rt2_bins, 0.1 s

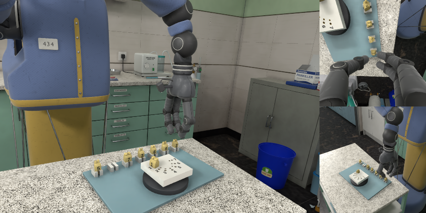R 558 288 941, 3 0 -100, -100 5 -3, 20, tips 0 -22 176, 15 21 178, -15 21 178. Base. Camera 1118 -104 1201, -84 48 -27, 48 88 6

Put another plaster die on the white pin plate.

0 128 128 126 128 128 128 222 128 128 128 128 128 128 128 128 128 128 128 128
